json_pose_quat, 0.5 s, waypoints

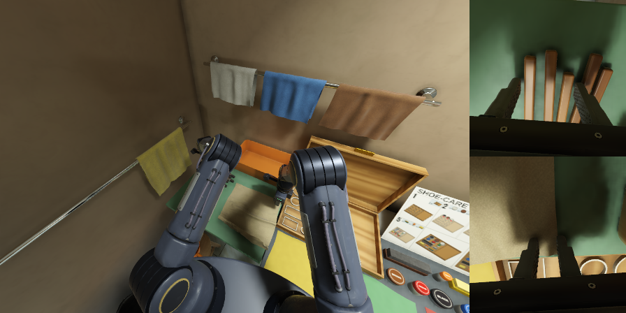R 494 -88 13, 0 1 -100, 98 -21 0, 22. L 568 303 24, 1 0 -100, 97 -26 1, 67. Base. Head 15 45. Camera 52 21 736, 68 18 -71, 26 -97 0
{"right": {"position": [0.494, -0.088, 0.013], "rotation": [0.001, -0.777, -0.630, -0.004], "gripper": 0.022}, "left": {"position": [0.568, 0.303, 0.024], "rotation": [0.003, 0.794, 0.608, 0.003], "gripper": 0.067}, "base": [0.000, 0.000, 0.000], "head": [0.260, 0.787]}

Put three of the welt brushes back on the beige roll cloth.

{"right": {"position": [0.493, -0.087, 0.010], "rotation": [0.001, -0.777, -0.630, -0.003]}, "left": {"position": [0.561, 0.278, 0.014], "rotation": [0.000, 0.794, 0.608, 0.001]}, "head": [0.263, 0.786]}
